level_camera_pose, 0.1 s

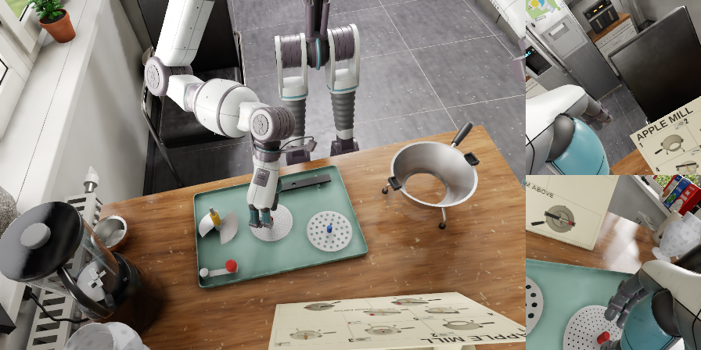R -83 831 472, -1 100 0, -43 0 -90, 28, tips 21 34 153, 33 82 154, 9 82 155. L 346 471 222, 0 100 0, -8 0 100, 119, tips 22 14 152, 30 -130 154, 6 -130 154. Camera 1645, -10 81 58, 99 12 0
R479708368499600500457500410028t500500500i500500500m500500500 L586618305500600500492500600119t500500500i500500500m500500500

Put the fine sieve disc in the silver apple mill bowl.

R480711368500600500456500410028i501501501
